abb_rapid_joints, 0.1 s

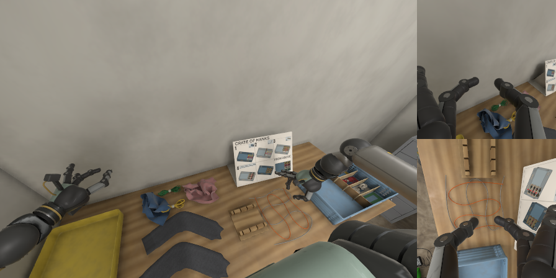R joints -52 68 49 110 -80 -4 89, 329 -522 201, 16 19 -97, 99 1 16, 28, tips 0 -24 145, 23 103 129, 0 22 147, -23 102 129. L joints -11 38 16 132 -41 -18 146, 555 235 399, 85 -48 -21, -49 -87 0, 28, tips 0 24 145, 23 -103 129, 0 -22 147, -23 -102 129. Torso joints 880. Base. Camera 133 -30 817, 73 -25 -64, -33 -94 0
T_ROB_R: MoveAbsJ [-51.8,67.9,48.8,109.7,-80.2,-3.9,89.4], vmax, fine, tool0;
T_ROB_R: g_MoveTo 28.3;
T_ROB_R: Set_thumb [0.0,-23.9,144.9];
T_ROB_R: Set_index [23.0,102.8,129.1];
T_ROB_R: Set_middle [0.0,22.1,146.9];
T_ROB_R: Set_ring [-23.0,102.4,129.4];
T_ROB_L: MoveAbsJ [-10.5,37.6,15.6,132.1,-41.1,-17.7,145.8], vmax, fine, tool0;
T_ROB_L: g_MoveTo 27.7;
T_ROB_L: Set_thumb [0.0,23.8,145.1];
T_ROB_L: Set_index [23.0,-102.8,128.6];
T_ROB_L: Set_middle [0.0,-21.6,146.6];
T_ROB_L: Set_ring [-23.0,-102.2,129.4];
Set_torso [880.0];
Set_base [0.0,0.0,0.0];

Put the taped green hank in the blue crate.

T_ROB_R: MoveAbsJ [-51.3,67.9,48.6,109.6,-79.8,-3.5,90.7], vmax, fine, tool0;
T_ROB_R: g_MoveTo 28.2;
T_ROB_R: Set_index [23.0,102.8,129.3];
T_ROB_R: Set_middle [0.0,21.5,146.9];
T_ROB_R: Set_ring [-23.0,102.0,129.8];
T_ROB_L: Set_thumb [0.0,24.2,145.1];
T_ROB_L: Set_index [23.0,-102.9,128.6];
T_ROB_L: Set_middle [0.0,-21.5,146.6];
T_ROB_L: Set_ring [-23.0,-102.3,129.3];
Set_base [-0.1,-0.1,0.0];
